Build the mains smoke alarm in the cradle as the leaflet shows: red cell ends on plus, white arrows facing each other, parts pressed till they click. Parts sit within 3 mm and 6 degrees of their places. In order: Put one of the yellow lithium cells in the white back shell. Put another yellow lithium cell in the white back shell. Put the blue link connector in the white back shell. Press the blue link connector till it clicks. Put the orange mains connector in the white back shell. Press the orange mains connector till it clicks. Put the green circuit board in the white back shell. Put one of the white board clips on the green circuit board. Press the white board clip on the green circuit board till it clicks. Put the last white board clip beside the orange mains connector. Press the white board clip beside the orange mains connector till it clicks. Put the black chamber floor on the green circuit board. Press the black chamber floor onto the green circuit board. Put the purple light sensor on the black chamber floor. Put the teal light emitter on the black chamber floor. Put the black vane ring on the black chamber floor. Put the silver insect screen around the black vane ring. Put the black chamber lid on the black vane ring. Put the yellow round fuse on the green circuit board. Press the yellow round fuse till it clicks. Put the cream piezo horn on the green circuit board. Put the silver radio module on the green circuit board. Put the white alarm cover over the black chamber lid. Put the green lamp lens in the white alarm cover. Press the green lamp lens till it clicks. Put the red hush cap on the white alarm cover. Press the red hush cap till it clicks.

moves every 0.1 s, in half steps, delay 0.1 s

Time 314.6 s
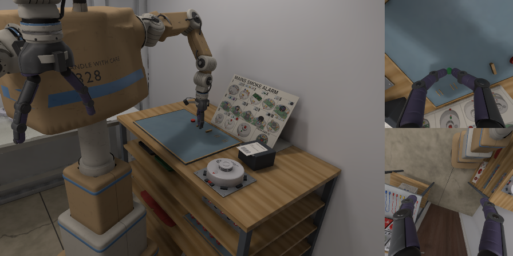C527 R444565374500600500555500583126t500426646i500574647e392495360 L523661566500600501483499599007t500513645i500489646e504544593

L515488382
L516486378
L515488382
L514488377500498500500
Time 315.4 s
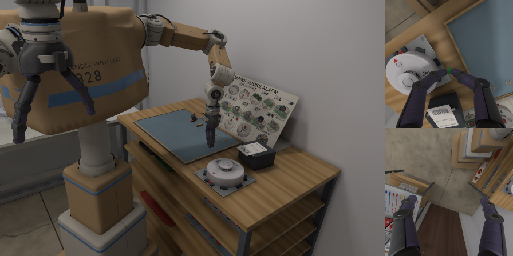C527 R444565374500600500555500583126t500426646i500574647e391495360 L532656511500600501482499598007t500513645i500489646e533561557

L514492379
L513500392
L511512410
L506526440
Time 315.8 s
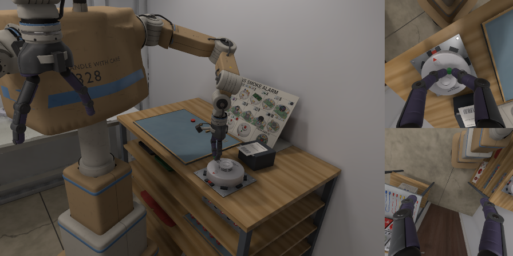C527 R444565374500600500555500583126t500426646i500574647e391495360 L536657487499600501481499598007t500513645i500489646e538565534

L500538477
L499534497
L499516504
hold
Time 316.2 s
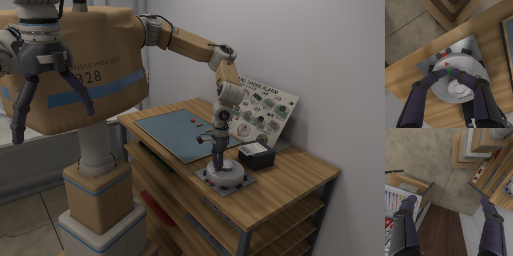C527 R444565374500600500555500583126t500426646i500574647e391495360 L536664484499600501481499598007t500513645i500489646e537569530

hold
hold
L499498502
L499502502498498499500
L497506501
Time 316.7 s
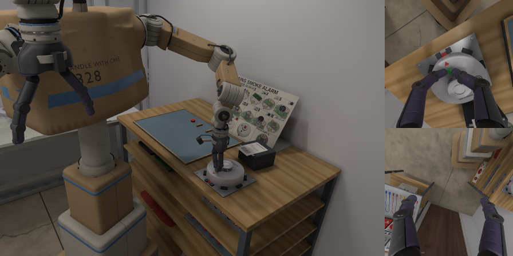C527 R444565374500600500555500583126t500426646i500574647e391495360 L536664484500600500480500598007t500513645i500489646e536569531

L497508501
L497508501
L497508501
L497498501
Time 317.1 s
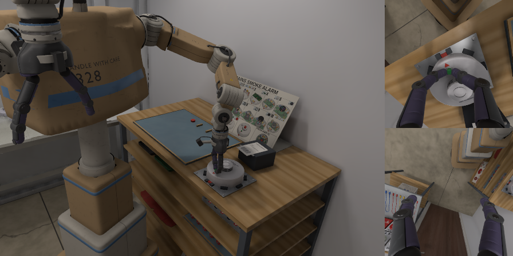C527 R444565374500600500555500583126t500426646i500574647e391495360 L536666484500600500480500598007t500513645i500490646e536570530

hold
L499498502
hold
hold
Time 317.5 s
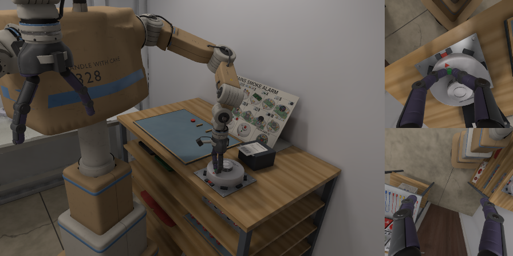C527 R444565374500600500555500583126t500426646i500574647e391495360 L536666484500600500480500598007t500513645i500489646e536570530

hold
Lt500493498i500510496
Lt500497499i500505498
Lt500501500i500499500
Lt500503500i500497500
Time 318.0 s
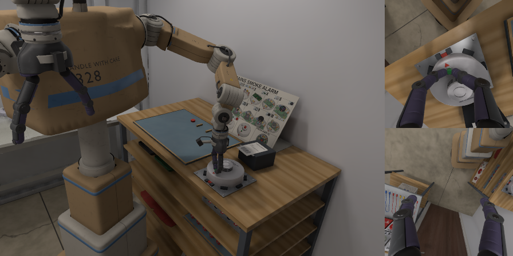C527 R444565374500600500555500583126t500426646i500574647e391495360 L536666484500600500480500598008t500513645i500489646e536570531

Lt500504500i500496500
hold
Lt500501500i500497500
Lt500499500
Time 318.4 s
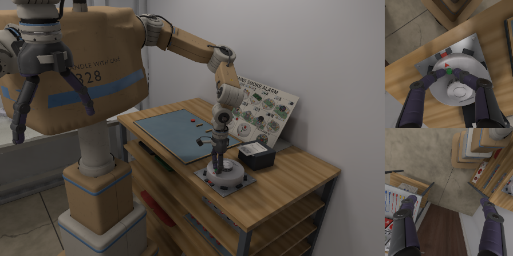C527 R444565374500600500555500583126t500426646i500574647e391495360 L536666484500600500480500598016t500517645i500485646e536570531

L497496501t500499500i500498500
L497488501
L497474501t500501500
L497476501
Lt500501501i500499501
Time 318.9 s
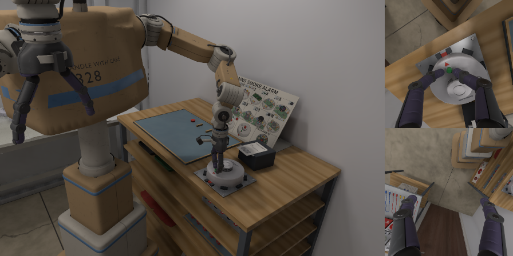C527 R444565374500600500555500583126t500426646i500574647e391495360 L536663484500600500480500598017t500517645i500483646e537568531

Lt500501501
Li500499500
Lt500497500i500503500
Lt500494500i500505500
Li500505500
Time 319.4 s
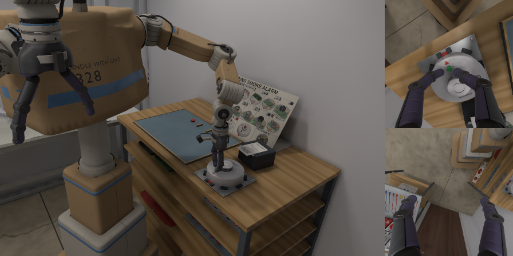C527 R444565374500600500555500583126t500426646i500574647e391495360 L536662484500600500480500598016t500516646i500484647e537568531

L499500502t500495500i500505500
Lt500495500i500505500
L497502501t500495500i500505500
L497504501t500495500i500506500
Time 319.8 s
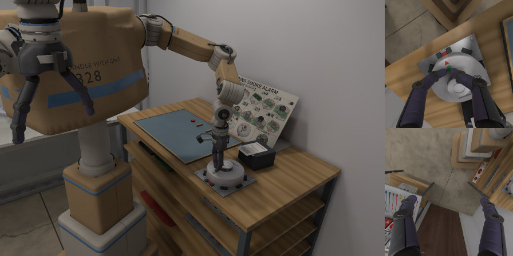C527 R444565374500600500555500583126t500426646i500574647e391495360 L536663484500600500480500598003t500509646i500490647e537568531

L497506501t500496500i500506500
L497510501t500494497i500509496
L497514501
L497516501
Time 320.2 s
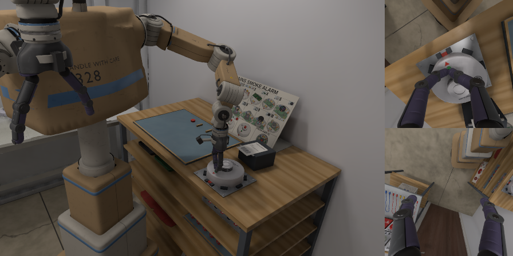C527 R444565374500600500555500583126t500426646i500574647e391495360 L536664484500600500480500598000t500506646i500493647e536569531

L497514501
hold
L497506501
L497498501
L499496504
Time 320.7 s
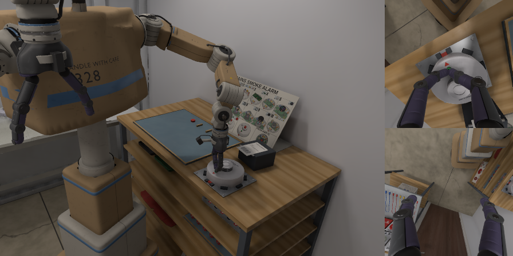C527 R444566374500600500555500583126t500426646i500574647e392495360 L536664484500600500480500598000t500507645i500493646e536569531

hold
L497498503t500495498i500509496
L497498501501500498500t500494498i500510496
Lt500493497i500512495
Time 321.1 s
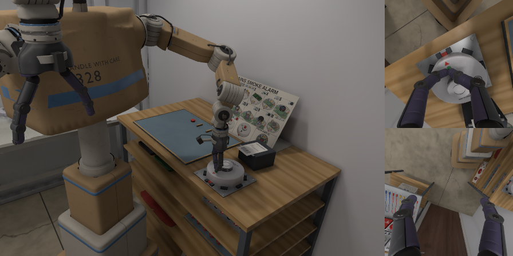C527 R444565374500600500555500583126t500426646i500574647e391495360 L536664484500600500480500598000t500506645i500493646e536569531

Li500513494
Lt500497498i500508496
Lt500510500i500493499
Lt500522501i500480501
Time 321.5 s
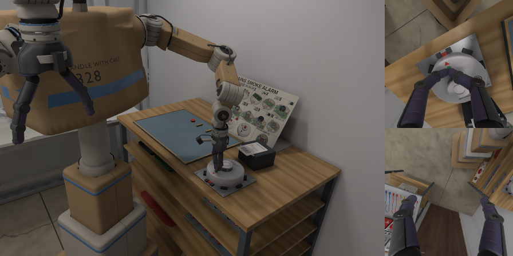C527 R444565374500600500555500583126t500426646i500574647e391495360 L536664484501600500480500598000t500506645i500493646e536569531

Lt500524501i500477501
hold
Lt500506500
hold
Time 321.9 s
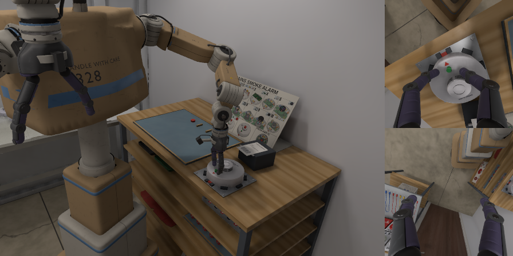C527 R444565374500600500555500583126t500426646i500574647e391495360 L536664484501600500480500598044t500531646i500471647e536569531

L497496501
L499480504
L498458506e509472505
L493454529e511460528
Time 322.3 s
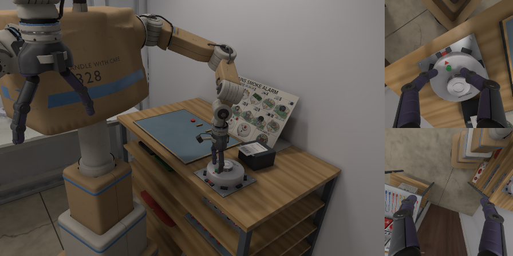C527 R444565374500600500555500583126t500426646i500574647e391495360 L536661484501600500480500598045t500531646i500470646e537568531

L489466564e505466560
L485482597e494478590
L482496615e481486606
L480504625e469486615
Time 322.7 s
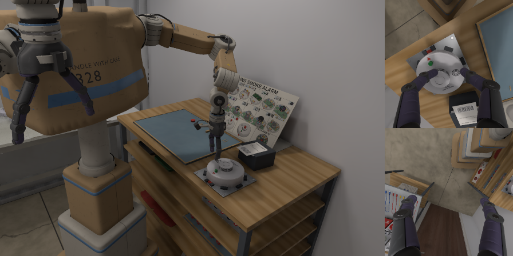C527 R444565374500600500555500583126t500426646i500574647e391495360 L534655500501600500480500598045t500531646i500470646e537561544

L481506623e457488614
L480506625
L481506623
L480506621
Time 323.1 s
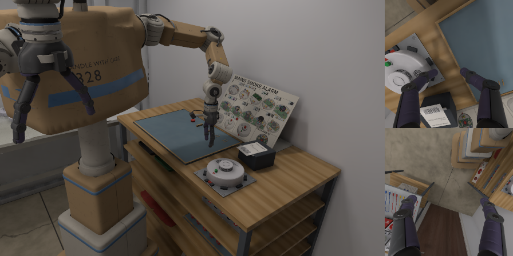C527 R444565374500600500556500583126t500426646i500574647e391495360 L529657530501600500480500598045t500531646i500470646e524557574

L479506623
L479506623
L479506623
L479506623
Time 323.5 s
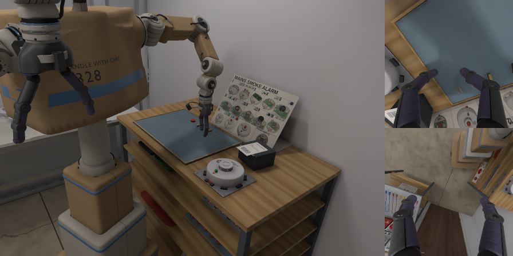C527 R444565374500600500555500583126t500426646i500574647e392495360 L525659557500600500480500598045t500531646i500470646e509548590

L480506625e443466538
L480504621
L479504624
L479506624500500500500
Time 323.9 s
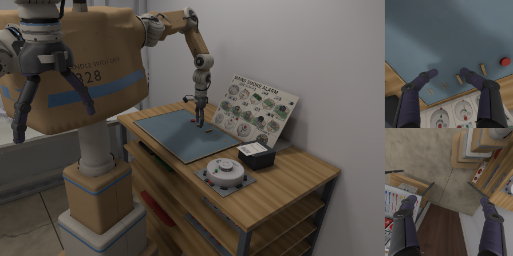C527 R444565374500600500556500583126t500426646i500574647e392495360 L522661581501600500480500598045t500531646i500470646e500543595

L480508621
L480510621500500500500
L481516619
L484524594
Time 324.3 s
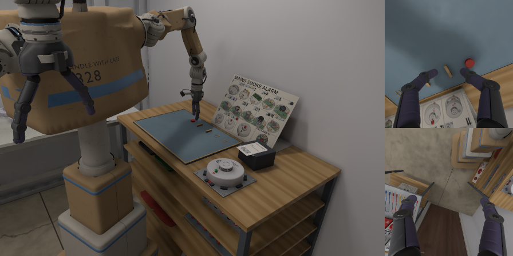C527 R444565374500600500556500583126t500426646i500574647e392495360 L517664611500600499480501598045t500531646i500470646e498542596

L489530558e540544479
L495522526
L495508507
hold
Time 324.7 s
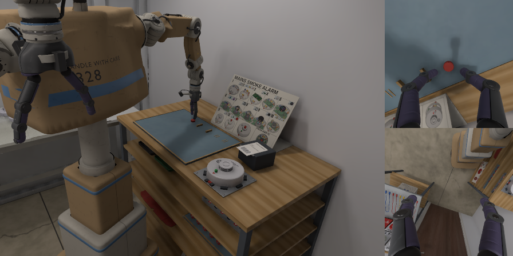C527 R444565374500600500555500583126t500426646i500574647e392495360 L516669619500600500480500598045t500531646i500470646e504549593

hold
hold
hold
hold
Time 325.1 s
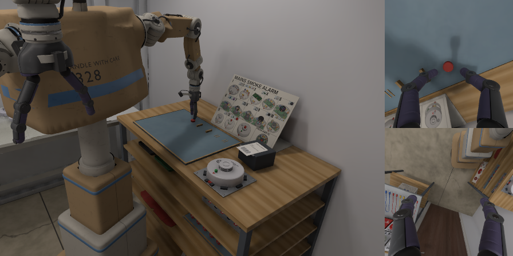C527 R444565374500600500555500583126t500426646i500574647e392495360 L516669619500600500480500598045t500531646i500470646e504549593

L500498496
hold
hold
L496510500t500497500i500502500
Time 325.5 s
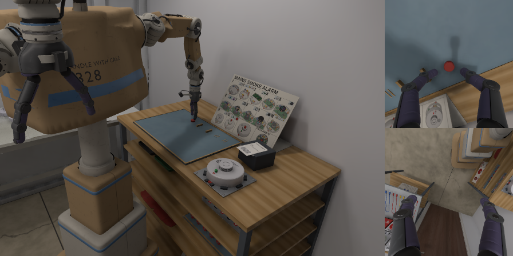C527 R444565374500600500555500583126t500426646i500574647e392495360 L516669618500600500480500598045t500531646i500470646e504549593

L496524500t500495500i500505500
L497526501t500495500
L498522499t500495500i500505500
L496510499t500495500i500505500
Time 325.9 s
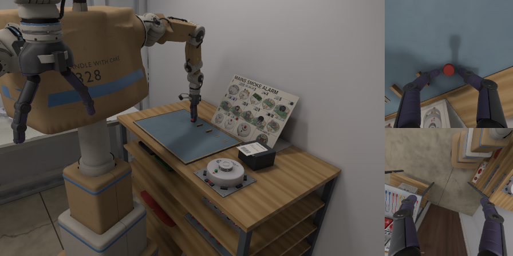C527 R444565374500600500555500583126t500426646i500574647e392495360 L516675618500600500480500598034t500525646i500475646e509556589

Lt500495500i500505500
Lt500495500i500505500
Lt500495500i500505500
Lt500495500i500505500
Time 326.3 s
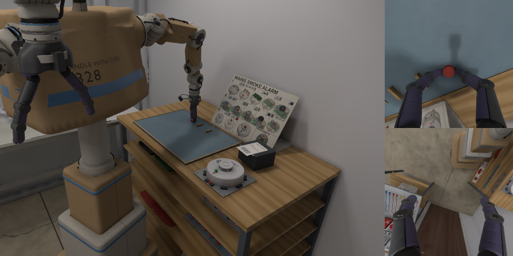C527 R444565374500600500555500583126t500426646i500574647e392495360 L516675619500600500480500598025t500521646i500479646e509557589

Lt500499500i500501500
Lt500495498i500507498
Lt500490496i500513495
L499496497t500488495i500516494
L498472499t500489496
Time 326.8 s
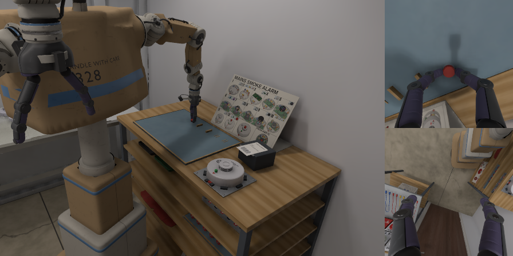C527 R444565374500600500555500583126t500426646i500574647e392495360 L516675618500600500480500598022t500519646i500481646e509557589

Re499500502 L497448497e470436529
L502444473i500516494e467432526
L512450447e474440513
L519466411
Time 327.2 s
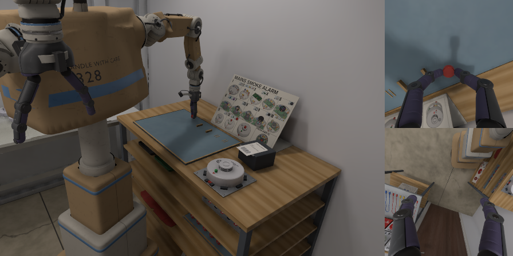C527 R444565374500600500555500583126t500426646i500574647e391495360 L516667617500600500480500598021t500519645i500481646e504546593

L523474389
L528480380
L526486381
L525488379
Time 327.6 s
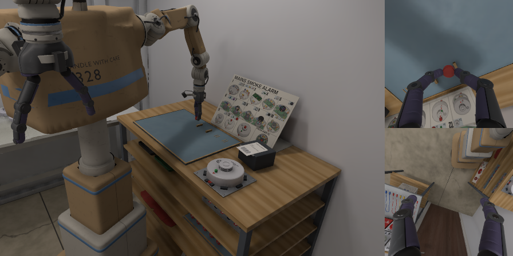C527 R444565374500600500556500583126t500426646i500574647e392495360 L522662595501600500480500598021t500519645i500481646e501539594

L526488380
L527488378
L527488378
L527488378
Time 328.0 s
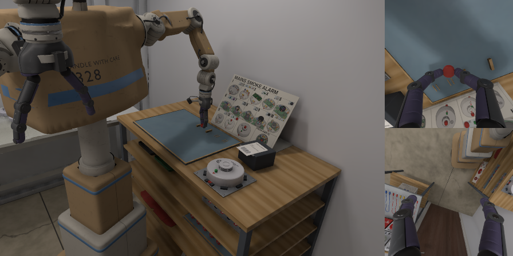C527 R444565374500600500555500583126t500426646i500574647e392495360 L529660565500600500480500598021t500519645i500481646e509546590

L526488381
L525488377
L525488379
L526488381
